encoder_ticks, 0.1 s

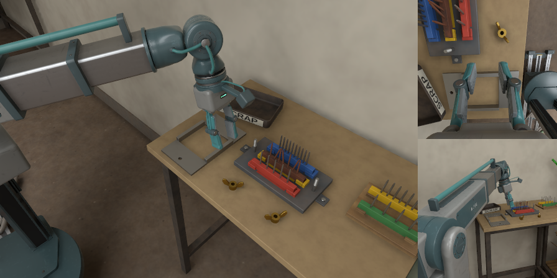R joints -57 98 115 102 -13 -90 -124, 478 559 99, 27 0 -96, 0 -100 0, 36. Torso joints 530. Base. Camera 830 180 609, -52 48 -71, 70 71 -2
1402,3166,115,102,1899,1027,638,36,530,0,0,2048

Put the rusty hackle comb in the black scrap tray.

1388,3156,133,120,1783,1111,657,27,530,0,0,2048
